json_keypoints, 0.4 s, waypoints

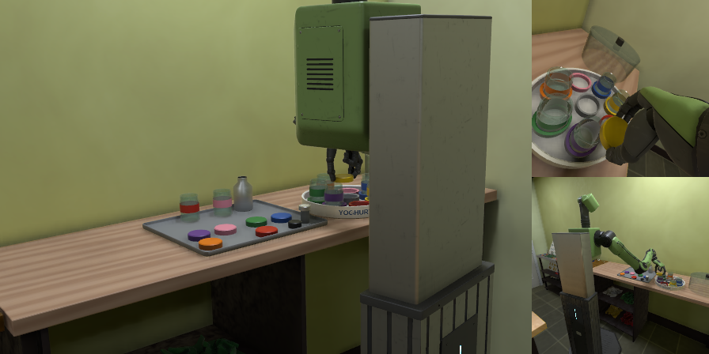R 444 -523 123, -2 -1 -100, -26 -97 1, 53, tips 16 13 124, 24 80 125, 6 81 125, -10 43 56. Base. Camera -599 920 496, 67 -72 -21, -74 -68 -3
{"arm": {"points": [446.9, -521.6, 243.2, 453.7, -487.6, 122.7, 434.9, -557.9, 123.8], "thumb": [15.6, 12.8, 124.4], "index": [24.0, 80.3, 125.4], "middle": [6.5, 80.8, 125.2], "ring": [-10.0, 42.7, 55.8]}, "base": [0.0, 0.0, 0.000]}

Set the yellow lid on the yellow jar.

{"arm": {"points": [430.0, -595.4, 252.5, 444.8, -572.4, 132.0, 410.1, -619.2, 132.9], "thumb": [17.1, 35.7, 120.4], "index": [23.0, 68.7, 123.4], "middle": [6.3, 69.2, 122.1], "ring": [-10.0, 42.7, 55.7]}}
